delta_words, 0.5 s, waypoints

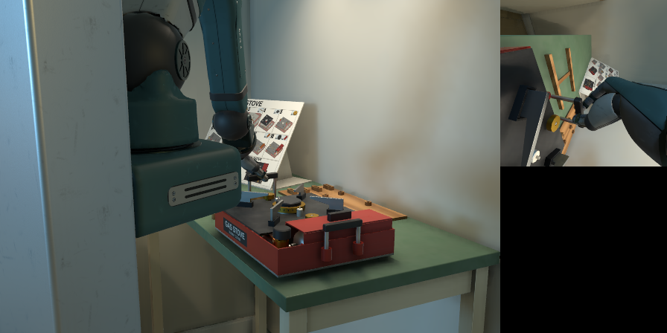R 23 263 1225, 60 71 37, -47 -6 88, 1, tips 16 36 124, 16 58 125, 7 45 62. Base. Camera 383, 0 19 98, 100 1 0

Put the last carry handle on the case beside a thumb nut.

R right 5 down 4 away 2 tipnear 3 cw 2 tipleft 3 close 1t501511496i502490496m500500500 B500500500
